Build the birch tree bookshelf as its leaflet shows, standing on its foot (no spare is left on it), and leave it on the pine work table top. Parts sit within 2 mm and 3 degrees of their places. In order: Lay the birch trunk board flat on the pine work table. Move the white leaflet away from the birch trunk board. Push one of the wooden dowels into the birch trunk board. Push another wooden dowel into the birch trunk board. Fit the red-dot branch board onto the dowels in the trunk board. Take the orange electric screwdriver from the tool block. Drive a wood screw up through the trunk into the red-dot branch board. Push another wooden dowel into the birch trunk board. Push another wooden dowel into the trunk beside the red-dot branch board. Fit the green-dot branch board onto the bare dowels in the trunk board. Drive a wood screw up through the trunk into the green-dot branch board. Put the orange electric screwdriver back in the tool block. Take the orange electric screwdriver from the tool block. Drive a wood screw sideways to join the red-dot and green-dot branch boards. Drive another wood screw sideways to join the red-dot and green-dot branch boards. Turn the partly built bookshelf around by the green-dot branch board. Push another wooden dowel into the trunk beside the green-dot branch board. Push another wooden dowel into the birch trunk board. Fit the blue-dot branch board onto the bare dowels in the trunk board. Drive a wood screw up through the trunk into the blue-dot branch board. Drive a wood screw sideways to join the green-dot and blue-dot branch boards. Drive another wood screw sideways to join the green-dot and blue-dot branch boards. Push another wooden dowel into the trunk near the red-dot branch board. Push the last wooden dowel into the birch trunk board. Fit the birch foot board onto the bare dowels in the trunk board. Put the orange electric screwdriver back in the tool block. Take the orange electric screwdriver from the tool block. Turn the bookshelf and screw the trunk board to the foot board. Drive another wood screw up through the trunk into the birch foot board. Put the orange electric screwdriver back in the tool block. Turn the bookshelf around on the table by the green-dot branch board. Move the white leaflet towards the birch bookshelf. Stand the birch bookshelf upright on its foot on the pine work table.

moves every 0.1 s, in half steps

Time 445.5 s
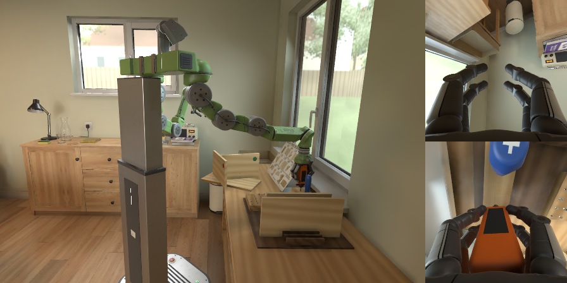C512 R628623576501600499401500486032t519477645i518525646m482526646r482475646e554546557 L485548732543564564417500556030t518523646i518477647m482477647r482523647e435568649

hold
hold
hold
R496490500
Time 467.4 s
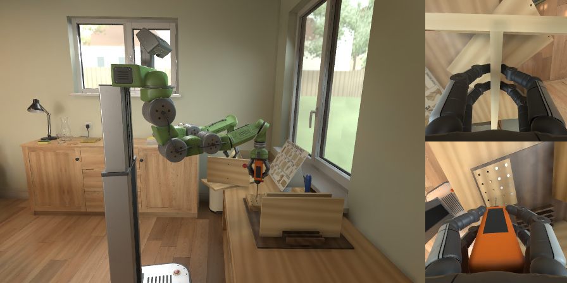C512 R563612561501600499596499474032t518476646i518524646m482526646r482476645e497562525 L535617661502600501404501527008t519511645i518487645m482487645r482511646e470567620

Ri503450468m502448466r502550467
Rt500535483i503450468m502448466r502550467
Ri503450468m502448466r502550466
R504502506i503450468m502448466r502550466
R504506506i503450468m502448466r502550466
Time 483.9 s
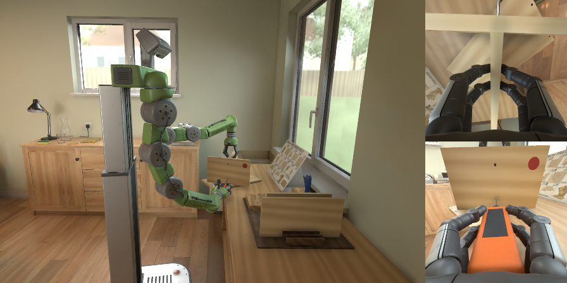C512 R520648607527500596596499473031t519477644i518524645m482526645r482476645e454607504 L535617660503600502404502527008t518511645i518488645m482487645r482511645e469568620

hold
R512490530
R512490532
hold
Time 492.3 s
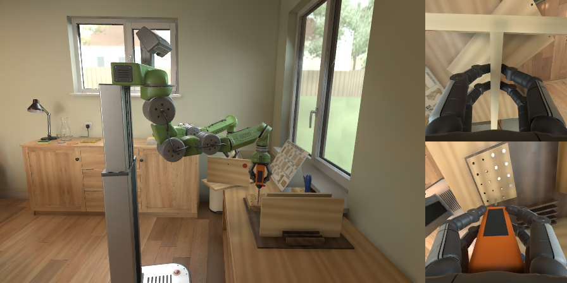C512 R564616553499600498597500474031t519477645i518524645m482526646r482475645e496562522 L535617660503600502404502527008t518511645i518488645m482487645r482511645e469568620

hold
R500508498
R500506498
R502500500
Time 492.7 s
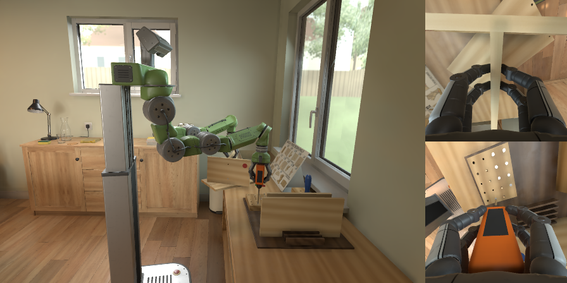C512 R564616553499600498597501474031t519477645i518524645m482526646r482475645e496562521 L535617660503600502404502527008t518511645i518488645m482487645r482511645e469568620

R502496500
R502488500
R502480500
R504474500
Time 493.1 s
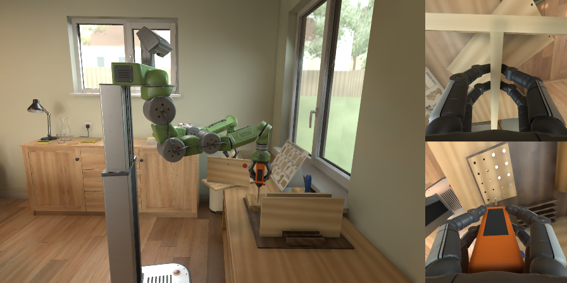C512 R564614553499600498596501474031t519477645i518524645m482526646r482475645e496560521 L535617660502600502404502527008t518511645i518488645m482487645r482511645e469568620

R504474500
R502470502
R502468502
R502466500
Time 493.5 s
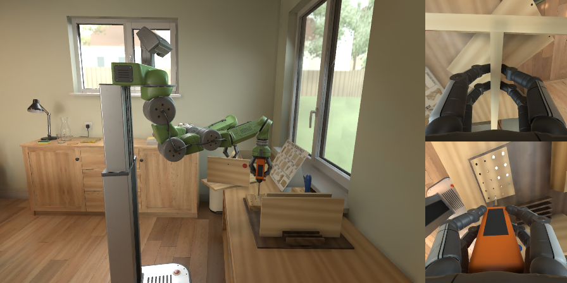C512 R564607553499600498596501474031t519477645i518524645m482526646r482475645e496557522 L535617660502600502404502527008t518511645i518488645m482487645r482511645e469568620

R502470500
R504476500e508492502
R504484500e508498502
R502492500e504498500
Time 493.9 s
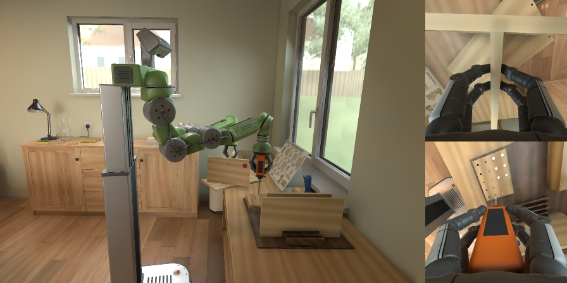C512 R564603553499600498596501474031t519477645i518524645m482526646r482475645e497555522 L535617660502600502404502527008t518511645i518488645m482487645r482511645e469568620

Re502496500
hold
hold
hold
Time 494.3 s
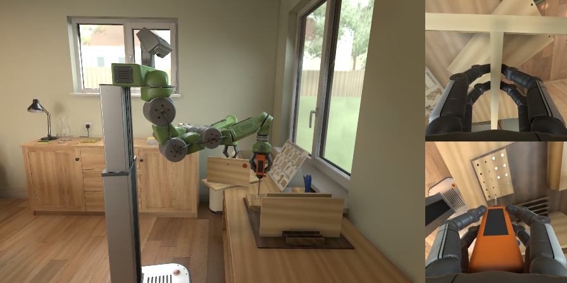C512 R564603553498600498596501474031t519477645i518524645m482526646r482475645e497555522 L535617660502600502404502527008t518511645i518488645m482487645r482511645e469568620

hold
hold
Ri501450467m501449468r501550468
hold
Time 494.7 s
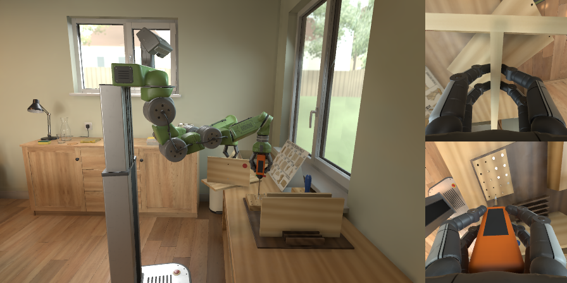C512 R564603553498600498596501474031t519477645i518524645m482526646r482475645e497555522 L535617660502600502404502527008t518511645i518488645m482487645r482511645e469568620

hold
hold
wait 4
Rt499535483i501450467m501449469r501550468
hold
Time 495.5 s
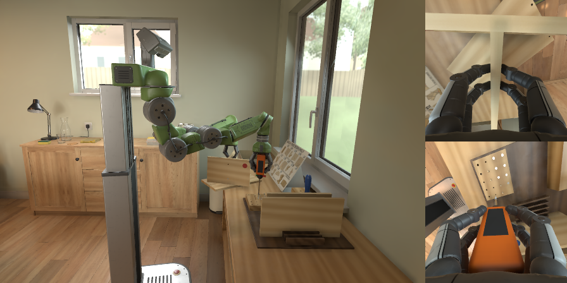C512 R564603553498600498596501474031t519477645i518524645m482526646r482475645e497555522 L535617660502600502404502527008t518511645i518488645m482487645r482511645e469568620

R496494512506500498500
R486490530516500496500 L492550486
R476488548526500494500 L492548486
R472486558532500492500
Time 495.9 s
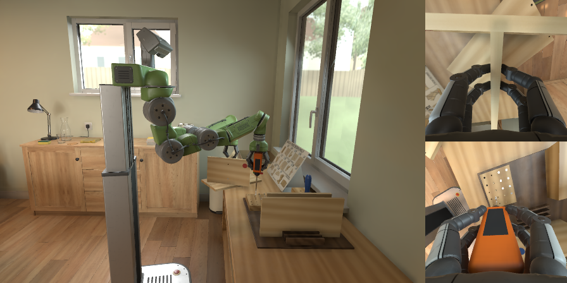C512 R560601560502599511596501474031t519477645i518524645m482526646r482475646e493556521 L535617660502600501404502527008t518511645i518488645m482488645r482511645e469568620

R468490562534500490500 L492546486
R464498560536502490500
R462508554538502490500
R462514548538500490500
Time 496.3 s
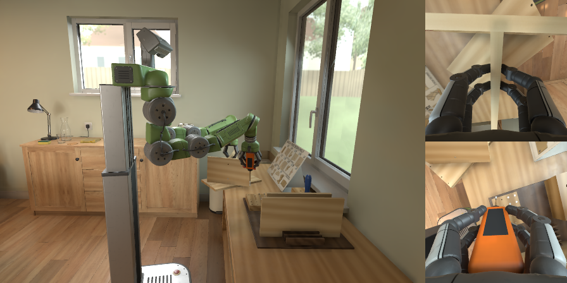C512 R553600573510592537596500473031t519477645i518524645m482526646r482475646e483564517 L535617660502600501404502527008t518511645i518488645m482487645r482511645e469568620

R462522544538500490500
R462526540538500490500
R462530534538500490500
R464528530538500490500
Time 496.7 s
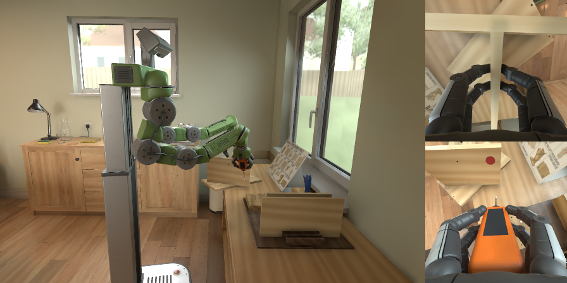C512 R544605582517578560596500473031t519477645i518524645m482526646r482475646e470575510 L535617660502600501404502527008t518511645i518488645m482487645r482511645e469568620

R466526526538502490500
R466522522538502492500
R466520518538500492500
R466518516538500490500
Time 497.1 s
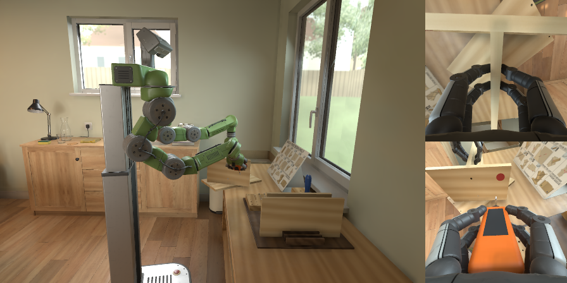C512 R537609587522557579596501473031t519477645i518524645m482526646r482475646e458584504 L535617660502600501404502527008t518511645i518488645m482487645r482511645e469568620

R464518512536500490500
R462518510536500490500
R458524508538500490500
R454532506538500490500
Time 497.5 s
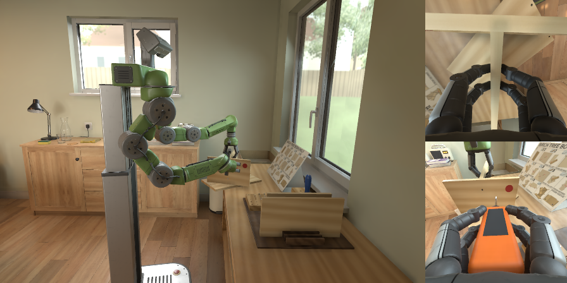C512 R528613590525532591596502473031t519477645i518524645m482526646r482475646e446591497 L535617660502600501404502527008t518511645i518488645m482487645r482511645e469568620

R452538502538500490500
R450542498536500490500
R456542500530502492500
R468534506524500492500
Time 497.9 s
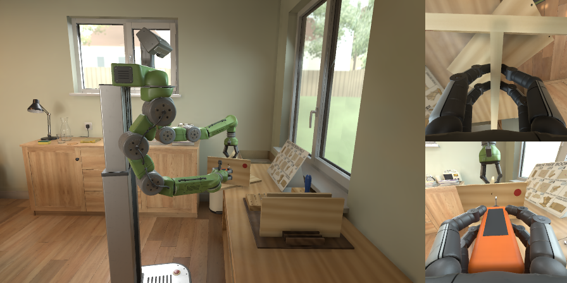C512 R519619590527510596596502472031t519477645i518524645m482526646r482475646e437597492 L535617660502600501404502527008t518511645i518488645m482487645r482511645e469568620

R484522512516500496500
R498510518508500498500
R504502518
R504502512
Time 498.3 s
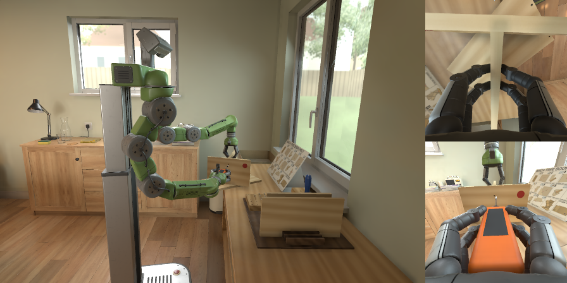C512 R517622593528502596596502472031t519477645i518524645m482526646r482475646e438600492 L535617660502600501404502527008t518511645i518488645m482487645r482511645e469568620

R504500508
hold
hold
hold
R502502504
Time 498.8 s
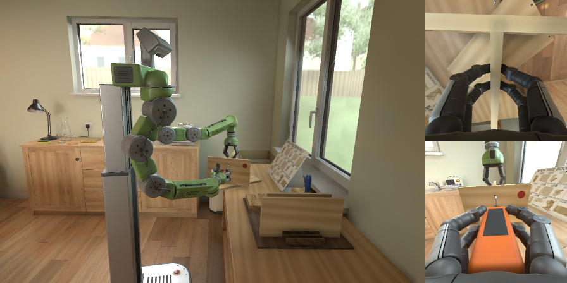C512 R517622594528502596596502472031t519477645i518524645m482526646r482475646e439600492 L535617660502600501404502527008t518511645i518488645m482487645r482511645e469568620

R502502510
R502504514
R502504516
R504502514
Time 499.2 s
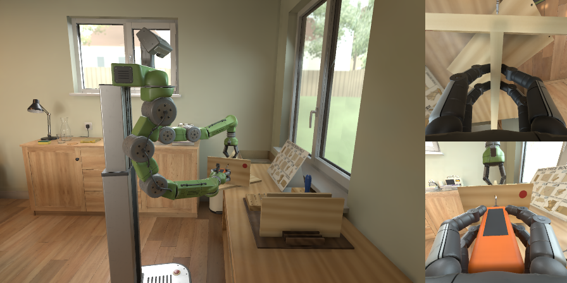C512 R517623597528502596596502472031t519477645i518524645m482526646r482475646e440600493 L535617660502600501404502527008t518511645i518488645m482487645r482511645e469568620

R506500512
R504500510
R504500510
R504500510
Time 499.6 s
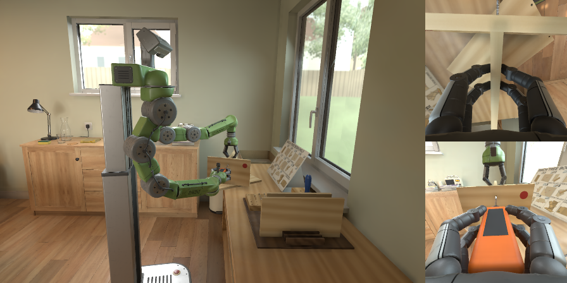C512 R518622599528502596596502472031t519477645i518524645m482526646r482475646e441601494 L535617660502600501404502527008t518511645i518488645m482487645r482511645e469568620

R504500510
R506500508
R506502508
R504502508
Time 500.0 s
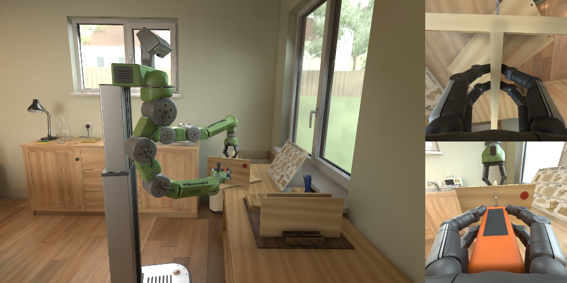C512 R518623601528502596596502472031t519477645i518524645m482526646r482475646e443601495 L535617660502600501404502527008t518511645i518488645m482487645r482511645e469568620

R504500508
R504500506
R504500504
R502500502
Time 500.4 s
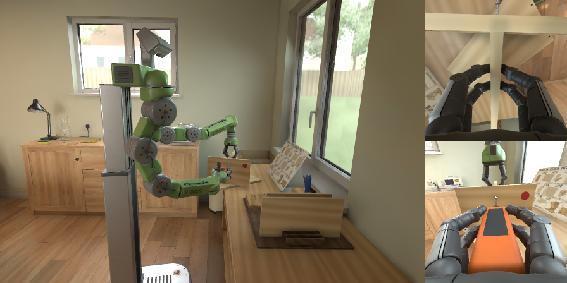C512 R518623602528502596596502472031t519477645i518524645m482526646r482475646e444601495 L535617660502600501404502527008t518511645i518488645m482487645r482511645e469568620

hold
hold
hold
R504500502 L492548486
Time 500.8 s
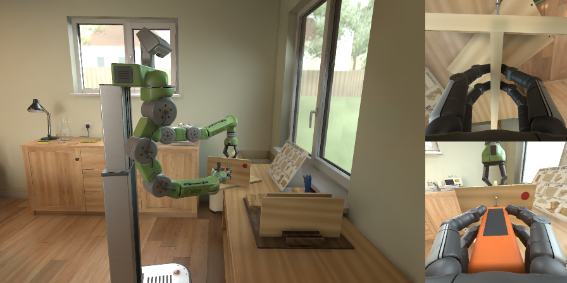C512 R518622602528502596596502472031t519477645i518524645m482526646r482475646e444601495 L535617660502600501404502527008t518511645i518488645m482487645r482511645e469568620

R504500506 L492552486
R506500510
R506502510t499535482i501450466m501449469r501550468 L492554486
R506502510
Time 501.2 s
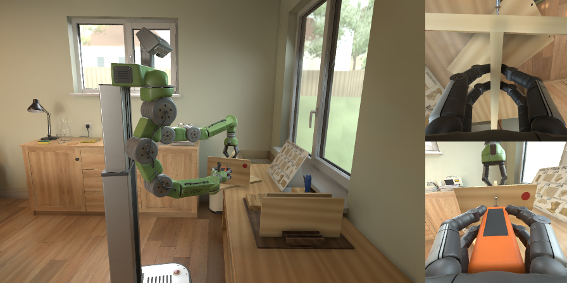C512 R519623603528502596596502472031t519477645i518524645m482526646r482475645e444601496 L535617660503600502404502527008t518511645i518488645m482487645r482511645e469568620

R506500512
Ri501450466m501449469r501550468
R508498512i501450466m501449469r501550468
Ri501450467m501449469r501550469
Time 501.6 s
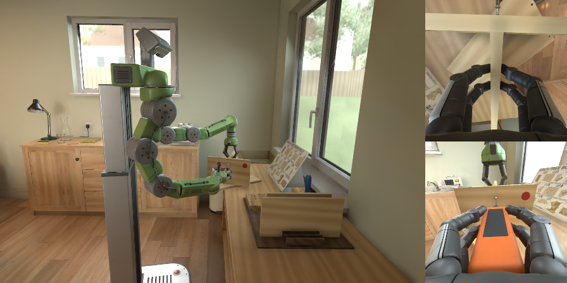C512 R519623603528502596596502472031t519477645i518524645m482526646r482475645e445601496 L535617660503600502404502527008t518511645i518488645m482487645r482511645e469568620

hold
hold
hold
R506498514
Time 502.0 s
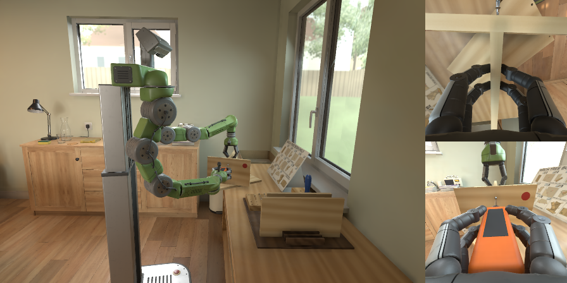C512 R519623603528502596596502472031t519477645i518524645m482526646r482475645e445601496 L535617660503600502404502527008t518511645i518488645m482487645r482511645e469568620

R508498518
R510498522
R510498524t500536481i500451470
R510498526
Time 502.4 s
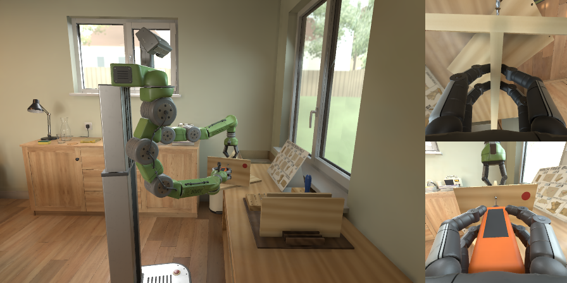C512 R519623604528502596596502472031t519477645i518524645m482526646r482475645e445601496 L535617660503600502404502527008t518511645i518488645m482487645r482511645e469568620

R512496526
R512496528
hold
R510496528
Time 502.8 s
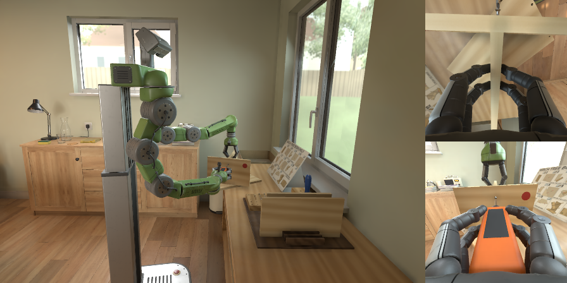C512 R519623604528502596596502472030t519477644i518524645m482526646r482475645e446601497 L535617660503600502404502527008t518511645i518488645m482487645r482511645e469568620

R512496528
R512496530
hold
hold
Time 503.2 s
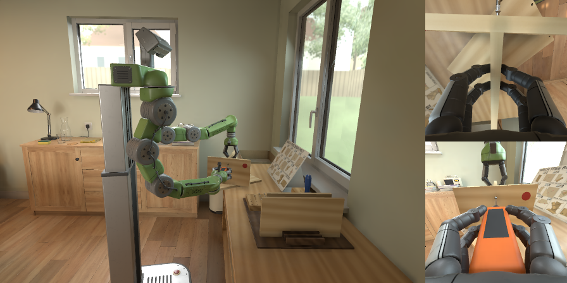C512 R519623604528502596596501472030t519477644i518524645m482526646r482475645e446601497 L535617660503600502404502527008t518511645i518488645m482487645r482511645e469568620

hold
R512496530
hold
hold
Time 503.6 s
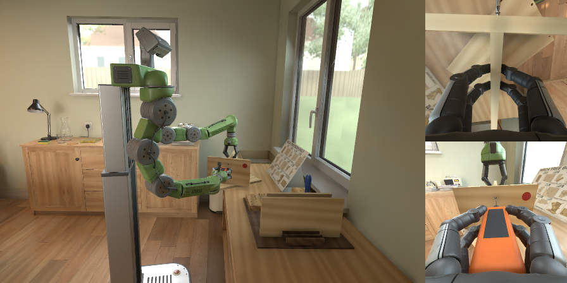C512 R519623605528502596596501472030t519477644i518524645m482526646r482475645e446601497 L535617660503600502404502527008t518511645i518488645m482487645r482511645e469568620

R512496530
hold
R512496530
hold
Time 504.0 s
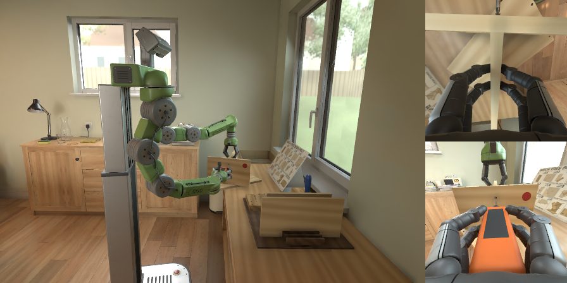C512 R519623605528502596596501472030t519477644i518524645m482526646r482475645e446601497 L535617660503600502404502527008t518511645i518488645m482487645r482511645e469568620

hold
R512496530
hold
hold
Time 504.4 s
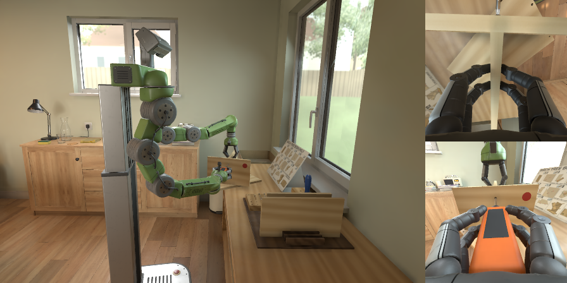C512 R519623606528502596596501472030t519477644i518524645m482526646r482475645e447602498 L535617660503600502404502527008t518511645i518488645m482487645r482511645e469568620

R512496530
hold
hold
hold
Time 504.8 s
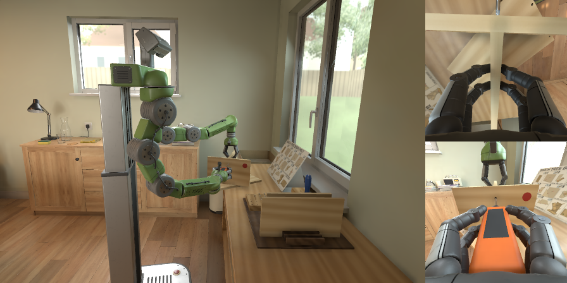C512 R520623606528502596596501472030t519477644i518524645m482526646r482475645e447602498 L535617660503600502404502527008t518511645i518488645m482487645r482511645e469568620

R510496530
hold
R512496528
R512496528
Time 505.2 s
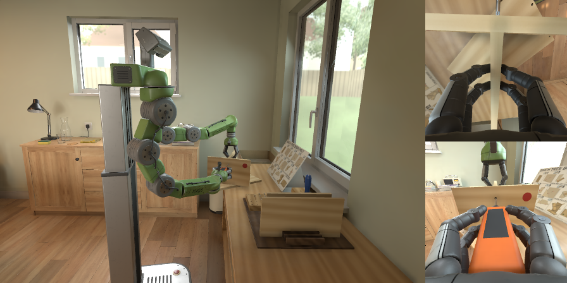C512 R520623606528502596596501472030t519477644i518524645m482526646r482475645e447602498 L535617660503600502404502527008t518511645i518488645m482487645r482511645e469568620

R512496528
R512496530
hold
hold
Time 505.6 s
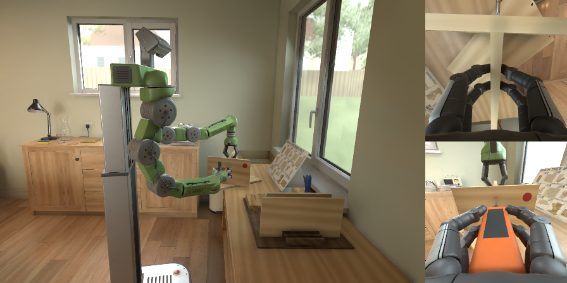C512 R520623607528502596596501472030t519477644i518524645m482526646r482475645e447602498 L535617660503600502404502527008t518511645i518488645m482487645r482511645e469568620

hold
hold
R512496530
hold
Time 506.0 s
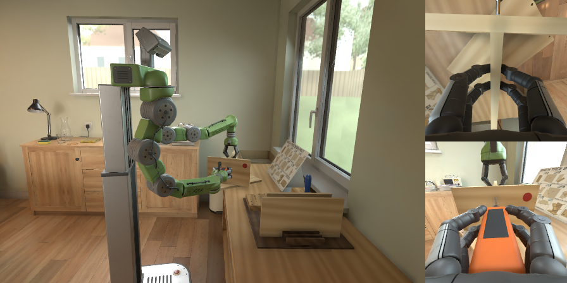C512 R520623607528502596596501472030t519477644i518524645m482526646r482475645e447602498 L535617660503600502404502527008t518511645i518488645m482487645r482511645e469568620

hold
hold
hold
R512496530
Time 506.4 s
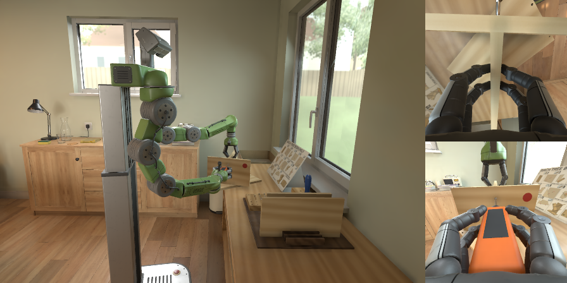C512 R520623607528502596596501472030t519477644i518524645m482526646r482476645e448602498 L535617660503600502404502527008t518511645i518488645m482487645r482511645e469568620

hold
hold
hold
hold
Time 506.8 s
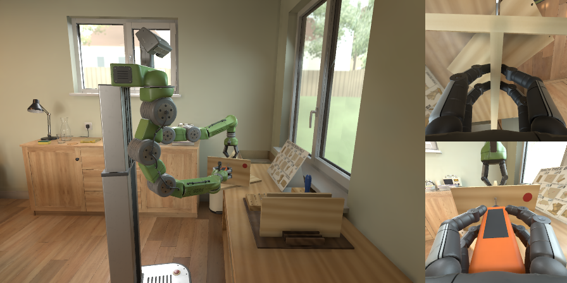C512 R520623607528502596596500472030t519477644i518524645m482526646r482476645e448602499 L535617660503600502404502527008t518511645i518488645m482487645r482511645e469568620

R510496528
hold
hold
R510496524 L492550486
R508496518 L492546486496502504500
